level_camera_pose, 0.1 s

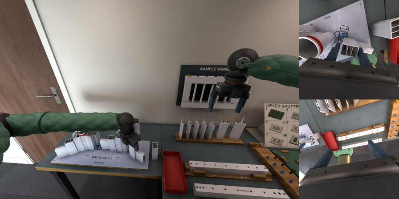R 338 268 420, 0 100 0, 100 0 -7, 110. L -99 542 445, 9 99 13, 81 0 -59, 55. Base. Camera 641, 0 46 89, 100 0 0
R584567355500600500600500493110 L475635361509599513581500441055 B500500500

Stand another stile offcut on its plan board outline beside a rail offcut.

L475636361509599513581500441060
